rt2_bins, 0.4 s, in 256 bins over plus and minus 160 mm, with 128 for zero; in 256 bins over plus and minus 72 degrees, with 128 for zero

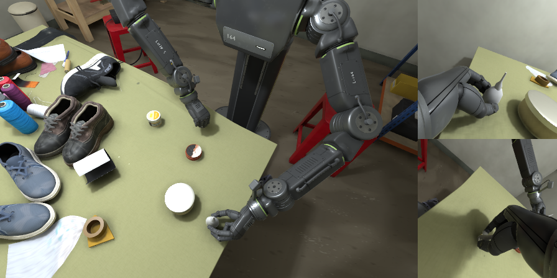R 369 -29 18, 1 0 -100, 18 98 0, 5, tips 13 26 104, 13 50 105, 5 37 55, -8 34 49, -18 33 45. L 657 202 28, 30 -83 -47, -94 -34 0, 19, tips 13 -22 104, 20 -53 106, 6 -54 105, -8 -34 51, -17 -33 46. Camera 774 231 624, -49 -27 -83, -53 85 4

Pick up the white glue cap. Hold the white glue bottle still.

0 134 134 146 128 128 127 255 128 128 128 128 128 128 128 128 127 128 129 127 128 129 127 125 126 141 128 128 128 241 128 128 128 128 128 128 128 128 128 128 128 127 128 128 127
